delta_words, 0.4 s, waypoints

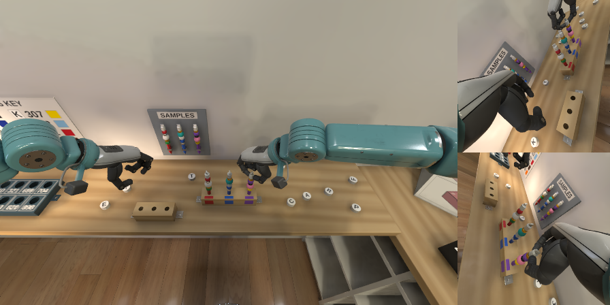R 68 427 322, 1 100 0, -73 1 68, 3, tips 16 34 106, 19 58 107, 7 45 63. L -249 395 294, 0 100 0, -58 0 -82, 15, tips 17 -26 107, 17 -68 108, 6 -44 74. Base. Head 0 45. Camera 547, 0 71 71, 100 0 0

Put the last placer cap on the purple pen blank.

R right 1 down 1 near 1 tipaway 1 cw 48 close 3t501504498i501494497m500499500 L right 0 close 1t501501500i500501500m500500500 B500500500
